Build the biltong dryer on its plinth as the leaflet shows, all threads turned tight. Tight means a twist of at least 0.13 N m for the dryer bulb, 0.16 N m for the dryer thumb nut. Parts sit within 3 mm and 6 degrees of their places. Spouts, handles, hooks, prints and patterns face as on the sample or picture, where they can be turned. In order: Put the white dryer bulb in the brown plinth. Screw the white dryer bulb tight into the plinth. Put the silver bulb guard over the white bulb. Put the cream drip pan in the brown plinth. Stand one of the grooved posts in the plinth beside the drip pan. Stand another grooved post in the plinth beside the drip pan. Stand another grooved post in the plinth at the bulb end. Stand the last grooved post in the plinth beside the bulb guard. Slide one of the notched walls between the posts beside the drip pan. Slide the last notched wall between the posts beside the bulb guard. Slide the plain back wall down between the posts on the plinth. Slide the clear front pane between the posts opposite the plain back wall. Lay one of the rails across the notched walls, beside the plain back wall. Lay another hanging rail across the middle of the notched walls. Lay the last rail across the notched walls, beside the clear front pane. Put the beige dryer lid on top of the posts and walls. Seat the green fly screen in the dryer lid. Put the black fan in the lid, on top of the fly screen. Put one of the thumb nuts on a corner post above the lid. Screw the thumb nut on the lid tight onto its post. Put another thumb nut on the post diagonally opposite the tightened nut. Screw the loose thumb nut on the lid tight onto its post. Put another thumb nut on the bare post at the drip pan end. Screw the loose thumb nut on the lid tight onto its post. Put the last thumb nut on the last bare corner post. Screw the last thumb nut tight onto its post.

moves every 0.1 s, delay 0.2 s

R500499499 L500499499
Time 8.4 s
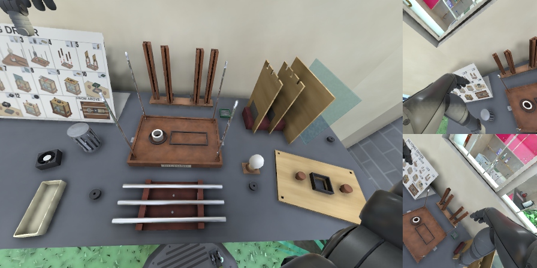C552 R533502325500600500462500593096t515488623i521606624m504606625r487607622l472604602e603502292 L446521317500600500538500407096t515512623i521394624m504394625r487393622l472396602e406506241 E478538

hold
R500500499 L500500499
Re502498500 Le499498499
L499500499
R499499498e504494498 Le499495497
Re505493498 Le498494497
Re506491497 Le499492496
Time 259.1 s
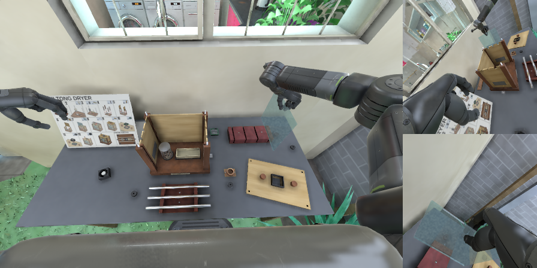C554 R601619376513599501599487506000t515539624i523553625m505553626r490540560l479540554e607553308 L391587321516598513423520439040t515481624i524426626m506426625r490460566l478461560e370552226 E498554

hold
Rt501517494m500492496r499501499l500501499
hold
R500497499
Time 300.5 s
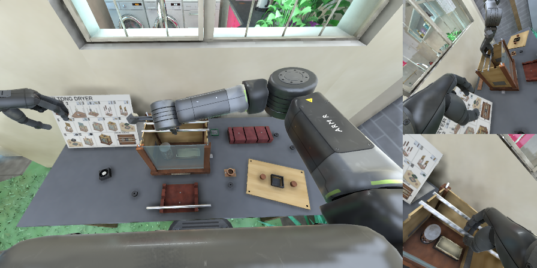C554 R479619339502600500494500600007t515535625i524558625m507557625r489542557l478541552e558557320 L391587321516598513423520439040t515481624i524426626m506426625r490460566l478461560e371552227 E498554

Rt500498500i500502500m500502500
Rt500498500i500503500m500503500
Rt500497500i500503500m500503500
Rt500495500i500505500m500505500r500500502l500500502
Rt500497500r500500504l500500503
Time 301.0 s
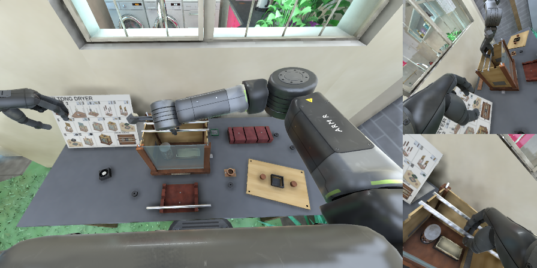C554 R479619339502600500494500600011t515533625i524560625m507560626r489542557l478541552e558557320 L391587321516598513423520439040t515481624i524426626m506426625r490460566l478461560e371552227 E498554

Rr500499503l501498505
Ri499501500r500499502l500499503
Rr501498504
Rl500500502
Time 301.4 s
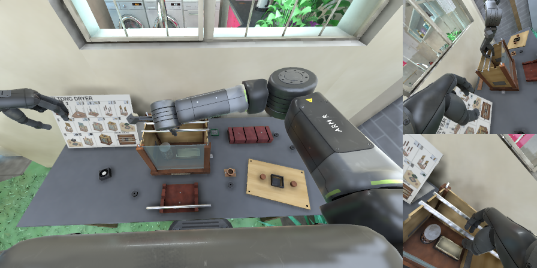C554 R479619339502600500494500600020t515529625i524564625m507564626r490542560l478541555e558557320 L391587321516598513423520439040t515481624i524426626m506426625r490460566l478461560e371552227 E498554

hold
Rr500500503l501499503
hold
hold
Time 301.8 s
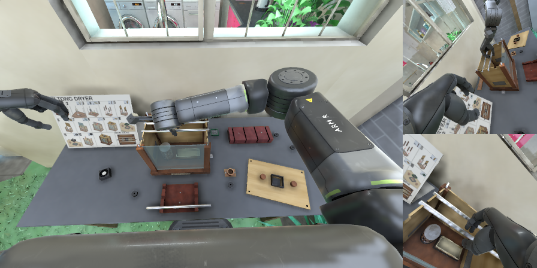C554 R479619339502600500494500600020t515529625i523565625m507564626r491540565l478539559e558557320 L391587321516598513423520439040t515481624i524426626m506426625r490460566l478461560e371552227 E498554

R502494500
R502487500
R501477499
R501468499
R501462499
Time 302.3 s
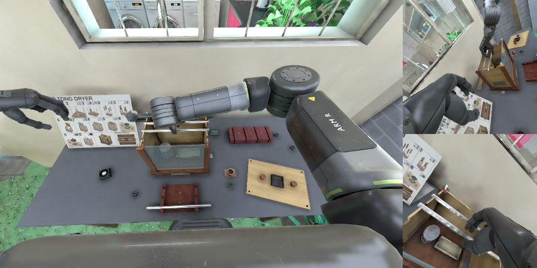C554 R479616339503600500494500600020t515529625i523565625m507564626r490540566l479539560e559556320 L391587321516598513423520439040t515481624i524426626m506426625r490460566l478461560e371552227 E498554

R501461499e499478500
R501466499e499480499
R501473500e500485499
R501481500e498490499
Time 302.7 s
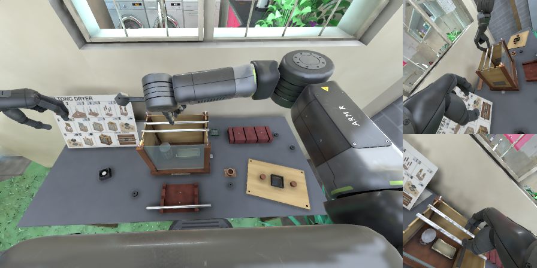C554 R479600339502600501494500600020t515529625i523565625m507564626r490540566l479539560e560548320 L391587321516598513423520439040t515481624i524426626m506426625r490460566l478461560e371552227 E498554

R501487500e497492499
R501494499
hold
R501498499
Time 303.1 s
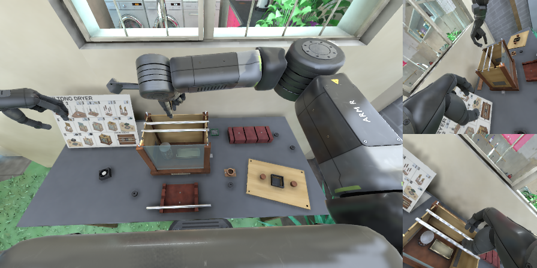C554 R479592339502600500494500600020t515529625i523565625m507564626r490540566l479539560e560543320 L391587321516598513423520439040t515481624i524426626m506426625r490460566l478461560e371552227 E498554

hold
R501500499
R501504499e498518502 L501503499
R501512500e497538503 L501511499e500507500
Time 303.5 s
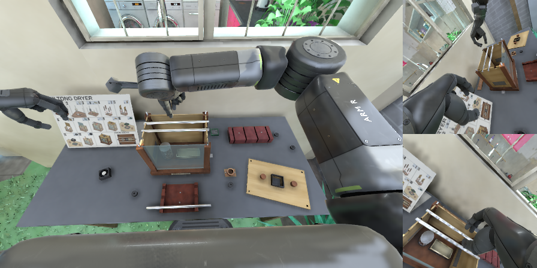C554 R479592339502600500494500600020t515529625i523565625m507564626r490540566l479539560e560542320 L391587321516598513423520439040t515481624i524426626m506426625r490460566l478461560e371552227 E498554

R501520500e496548503 L501519500e501511500
R501521500499500500500e496544501 L501521500e501514501
R501518499e496537501 L501519499e500513500
R501515500e496531501 L501514499e500513500
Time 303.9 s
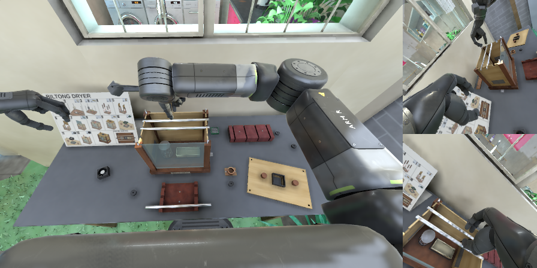C554 R479595338502600500494500600020t515529625i523565625m507564626r490540566l479539560e559552320 L391589320516598513423520439040t515481624i524426626m506426625r490460566l478461560e371550226 E498554

R501517499e495532501 L502516499e500514501
R502517500e495534501 L502516500e500516501
R502518500e494536501 L501517500e500516501
R501518499e493538501 L501518500e500516500
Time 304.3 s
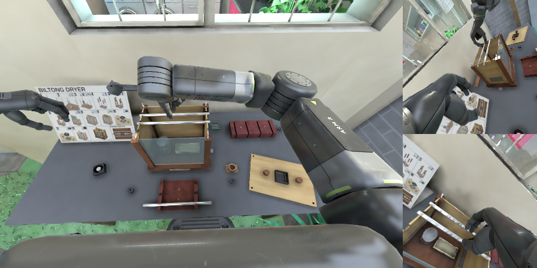C555 R479594337502600499493501600020t515529625i523565625m507564626r490540566l479539560e558559319 L391589319516598513423520439040t515481624i524426626m506426625r490460566l478461560e371548225 E498554

R500518499e491541500 L501518499e500517500
R501513499e489540500 L501513499e501516500
R501505499501500500500e489531498
R501500499e492516497
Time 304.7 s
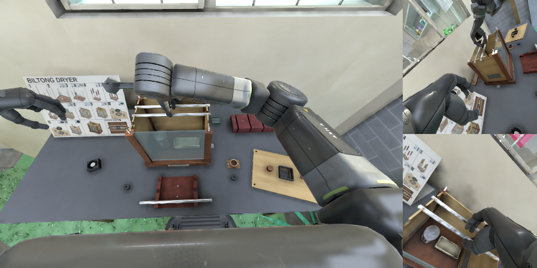C556 R479593334502600499494501600020t515529625i523565625m507564626r490540566l479539560e556566316 L391588316516598513423520439040t515481624i524426626m506426625r490460566l478461560e372546222 E498554

Re496504498
hold
L501500499
hold
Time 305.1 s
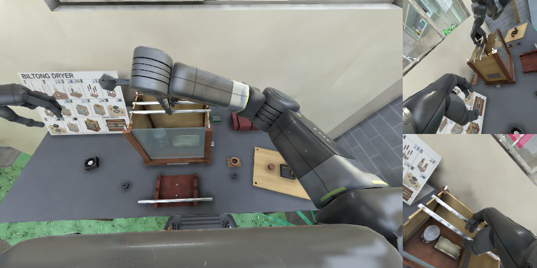C556 R480591333502600500493500600020t515529625i523565625m507564626r490540566l479539560e553572315 L392586315516598513423520439040t515481624i524426626m506426625r490460566l478461560e372545221 E498554

R501495500499500500500e499492502
R501488500498500500500e500482504
R501477499497500500500e500471506
R501467497495500500500e499462506
R502468490494500500500e499461504
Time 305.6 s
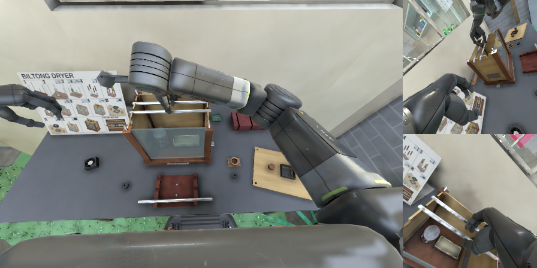C556 R480589333503600499494502600020t515529625i523565625m507564626r490540566l479539560e554569315 L392586315516598513423520439040t515481624i524426626m506426625r490460566l478461560e372545220 E498554

R502476480493500501500e500466502
R503492470492500501500e502473501
R503507461492500500500e505480501
R503516456493500500500e504481500
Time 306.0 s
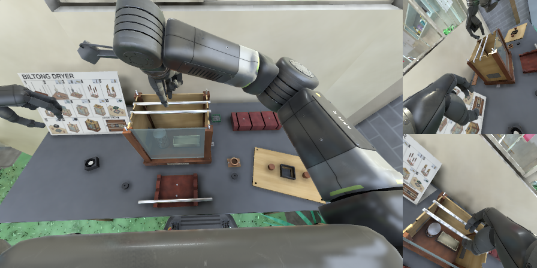C556 R480577328502599490494510599020t515529625i523565625m507564626r490540566l479539560e554553318 L392586315516598513423520439040t515481624i524426626m506426625r490460566l478461560e372545221 E498554

R503520455493500500500e502480499
R503521455492500500500e499479498
R503522456492500500500e496478497
R502522455493500500500e493474496
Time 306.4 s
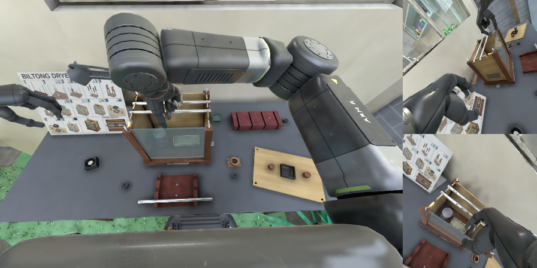C556 R481582310502598480494521598020t515529625i523565625m507564626r490540566l479539560e556544318 L392586315516598513423520439040t515481624i524426626m506426625r490460566l478461560e372545221 E498554

R503522456493500500500e487486496
R503525458493500500500e485499498
R503530461493500500500e483508499
R502535466494500500500e482518500
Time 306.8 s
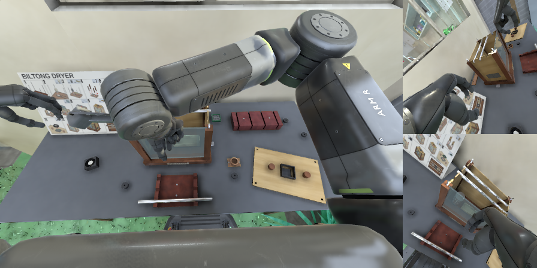C556 R482592290503595469494531595020t515529625i523565625m507564626r490540566l479539560e554536316 L392586315516598513423520439040t515481624i524426626m506426625r490460566l478461560e372545221 E498554

R502539472495500500500e483539501
R502543480497500501500e490560501
R502547487498500501500e496571497
R502548493e501570492
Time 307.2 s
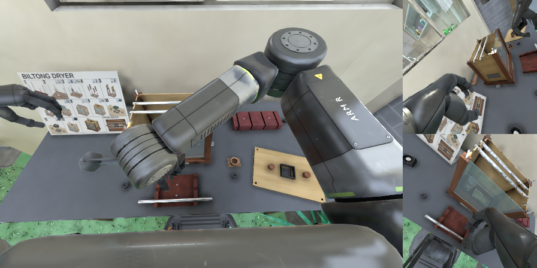C556 R483607275503592461495539592020t515529625i523565625m507564626r490540566l479539560e547545316 L392586315516598513423521439040t515481624i524426626m506426625r490460566l478461560e372545221 E498554

R501548498e506566487
R501543499e509558484
R501535500e509547483
R501525500e507533486
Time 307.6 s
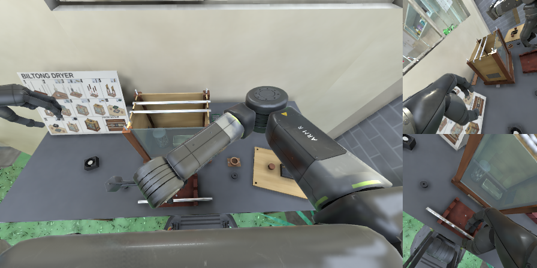C556 R484628271503591459494541591020t515529625i523565625m507564626r490540566l479539560e548574313 L392586315516598513423520439040t515481624i524426626m506426625r490460566l478461560e372545221 E498554

R501516500e504521490
R501508501e502510495
hold
R501500500
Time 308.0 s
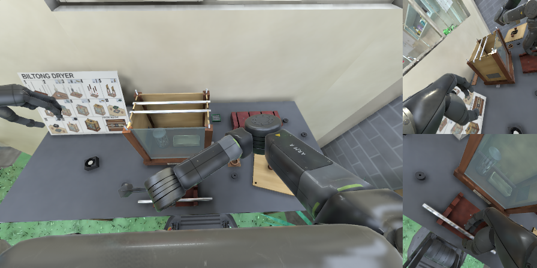C556 R484640270503591459494541591020t515529625i523565625m507564626r490540566l479539560e552590307 L392586315516598513423520439040t515481624i524426626m506426625r490460566l478461560e372545221 E498554

hold
hold
R500502500
R500506501e500509495
R500511501e502512493
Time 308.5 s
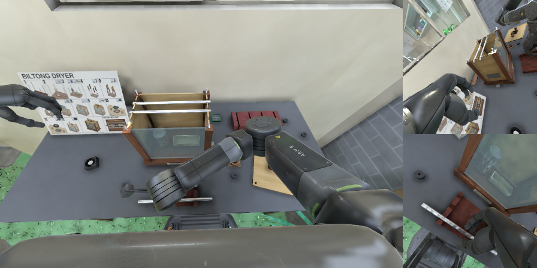C556 R484641271503591460494540591020t515529625i523565625m507564626r490540566l479539560e552591307 L392586315516598513423520439040t515481624i524426626m506426625r490460566l478461560e372545221 E498554

R500515501e502509494
R500514500e500505497
R501510500
R501505500
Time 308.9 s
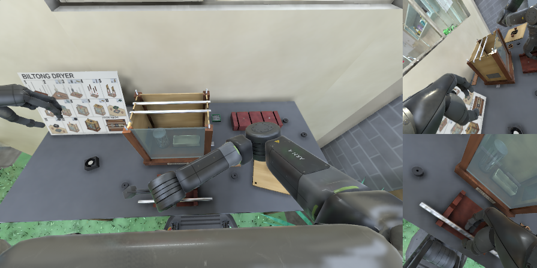C556 R483647271503591460494541591020t515529625i523565625m507564626r490540566l479539560e553595305 L392586315516598513423520439040t515481624i524426626m506426625r490460566l478461560e372545221 E498554

hold
hold
Rt500506500i500496500m499495500
Rt500507500i500495500m499494500
Rt500507500i500495500m500494500
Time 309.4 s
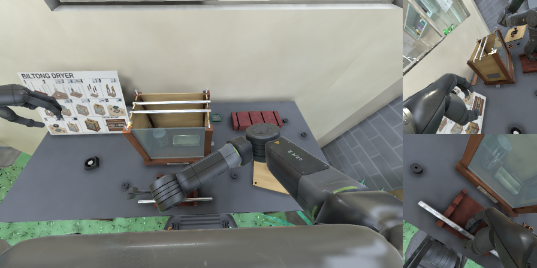C556 R483649271503591460494541591020t515529625i523565625m507564626r490540566l479539560e554596304 L392586315516598513423520439040t515481624i524426626m506426625r490460566l478461560e372545221 E498554

Rt500507500i500494500m500494500
Rt500502500i500495500m500499500
Rt500503499i500498500m500498499
Rt500509497i500498499m500497498r500500499l500500499
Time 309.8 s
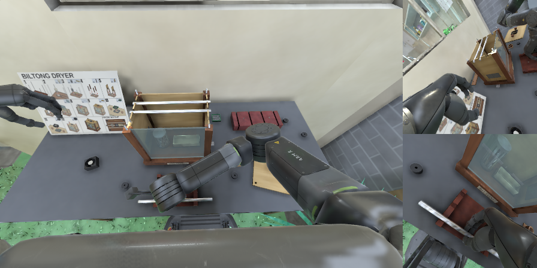C556 R483649271503591460494541591009t515535625i524559626m506559626r490540566l479539560e554596304 L392586315516598513423520439040t515481624i524426626m506426625r490460566l478461560e372545221 E498554

Rt501512496i499497498m500495498r500500497l500500497
Rl501500497
Rt500509497i499496498r500500497
Rr500500497l501501498
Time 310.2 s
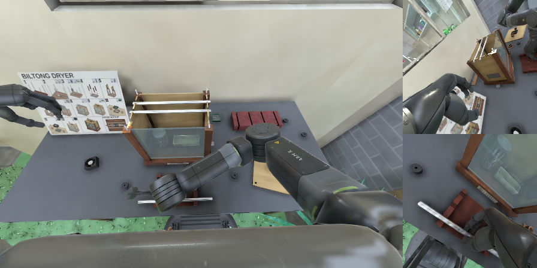C556 R483649271503591460494540591007t515536625i524559626m506558626r490540565l479539559e554596304 L392586315516598513423520439040t515481624i524426626m506426625r490460566l478461560e372545221 E498554

Rl500500498
Rr500500497l500500498
Rr500500497l500500498
hold
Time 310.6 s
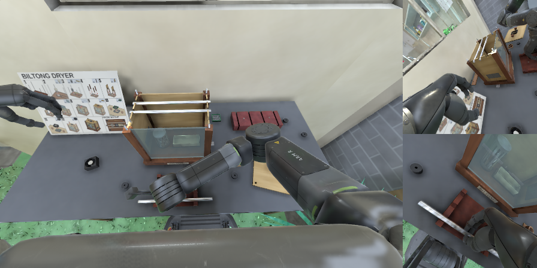C556 R483649271503591460494541591007t515536625i524559625m507558626r491540562l479540556e554596304 L392586315516598513423520439040t515481624i524426626m506426625r490460566l478461560e372545221 E498554

hold
R501500501t501509497r499501499l500501499
hold
hold
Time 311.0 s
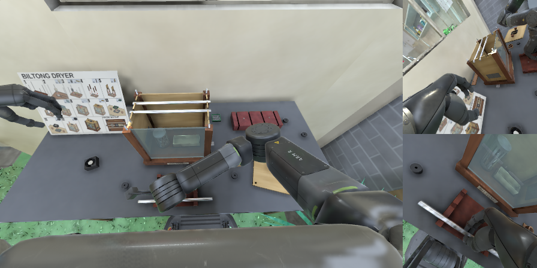C556 R483649271503591460494541591007t515536625i524559625m507558626r491540559l479540554e554596304 L392586315516598513423520439040t515481624i524426626m506426625r490460566l478461560e372545221 E498554

R501497501r500501499l500501499
R501495501
R500490500
R500484499e497502498
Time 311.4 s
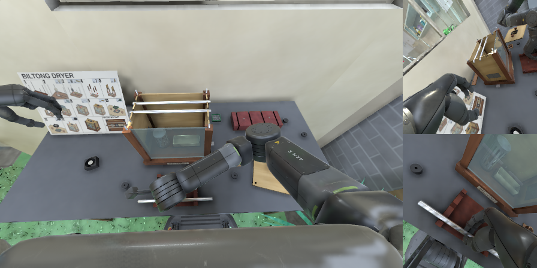C556 R483648271503591460494540591007t515536625i524558625m507558626r490541558l478541552e554596305 L392586315516598513423520439040t515481624i524426626m506426625r490460566l478461560e372545221 E498554

R501475500e497505496
R501468500e494497501
R501461501e489480510
R500455503e487462519
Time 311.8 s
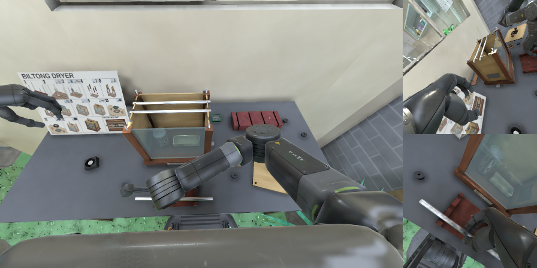C556 R483640271503591460494541591007t515536625i524559625m507558626r490541558l478542552e553596304 L392586315516598513423520439040t515481624i524426626m506426625r490460566l478461560e372545221 E498554

R500454510501500500500e489447523
R500455517503500500500e494437523
R500457525504500500500e500431519
R500461530505500500500e505431513
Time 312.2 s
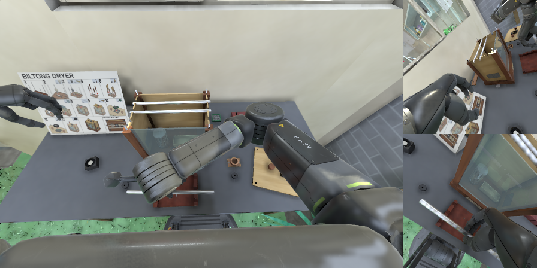C556 R483621274502592461494539592007t515536625i524559625m507558626r490541558l478542552e549581311 L392586315516598513423521439040t515481624i524426626m506426625r490460566l478461560e372545221 E498554

R500462534506500500500e508430507
R500463534506500500500t501509498m499494497r500501500e511441502
R500462535506500500500
R500463534506500500500
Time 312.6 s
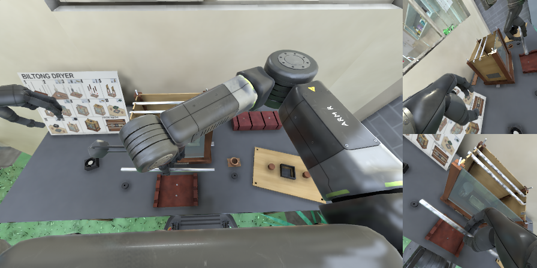C556 R482604288502595469494531595007t516536625i524559625m507558626r490541558l478542552e551551317 L392586315516598513423520439040t515481624i524426626m506426625r490460566l478461560e372545221 E498554

R500464534507500501500e510474497
R500464534507500501500e508464493
R500464532506500500500e508468493
R500466530506500500500e504478494
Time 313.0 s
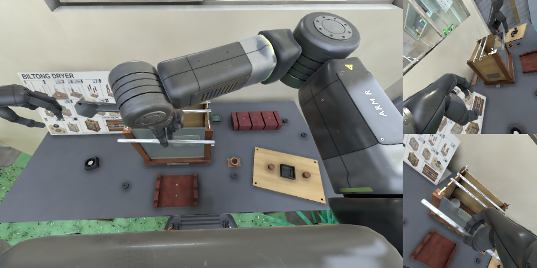C556 R481589303501598478494522597007t516536625i524559625m506558625r490542558l478542552e557536316 L392586315516598513423520439040t515481624i524426626m506426625r490460566l478461560e372545221 E498554

R500473529507500500500e504486496
R500480528507500501500e503490497
R501498521507500501500
R501514515507500500500
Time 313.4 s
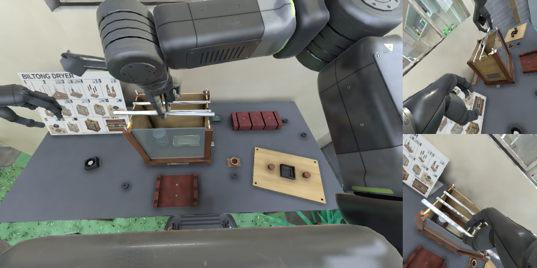C556 R481575317501599488494512599007t516536625i524559625m506558625r490542558l478542552e560525314 L392586315516598513423520439040t515481624i524426626m506426625r490460566l478461560e372545221 E498554

R501523507506500500500
R500524502505500501500t500509497m500496498
R500520499503500501500
R501514499502500500500
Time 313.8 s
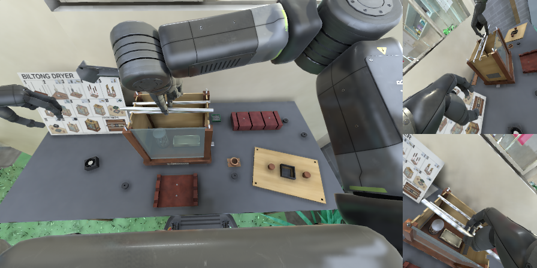C556 R480582323501600497494503600007t516536625i524559625m506558625r490542558l478542552e560527314 L392586315516598513423520439040t515481624i524426626m506426625r490460566l478461560e372545221 E498554

R502508499
R502504499501500500500
hold
hold
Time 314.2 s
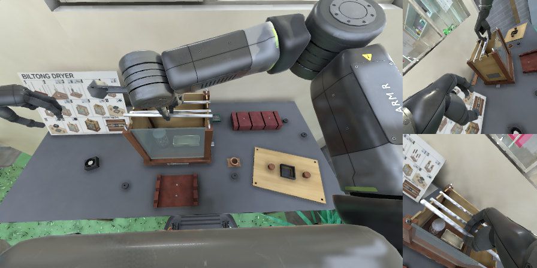C556 R480588323500600499494501600007t516536625i524559625m506558625r490542558l478542552e559530315 L392586315516598513423520439040t515481624i524426626m506426625r490460566l478461560e372545221 E498554

hold
R501500500
R501502499500498501500
R501504499500497501500
R501505499500497500500
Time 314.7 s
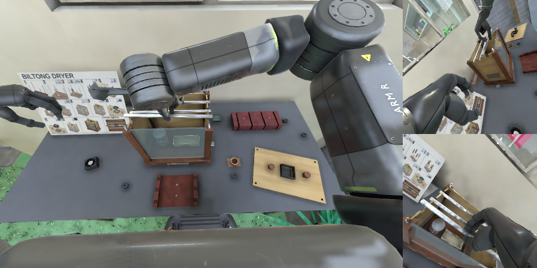C556 R480588323500600500493500600007t516536625i524559625m506558625r490542558l478542552e559531316 L392586315516598513423520439040t515481624i524426626m506426625r490460566l478461560e372545221 E498554

R501505499500498500500
R501505499
R501505499
R501505499e498500499
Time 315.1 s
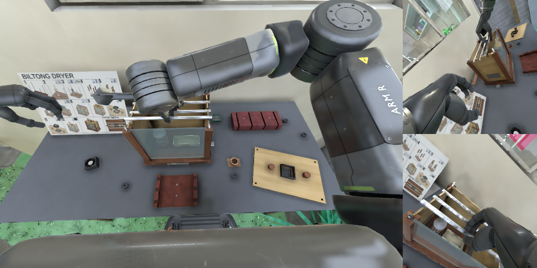C556 R480591323500600500490500599007t516536625i524559625m506558625r490542558l478542552e560532316 L392586315516598513423520439040t515481624i524426626m506426625r490460566l478461560e372545221 E498554

R501504500
R501504500
R501505500
R501504499
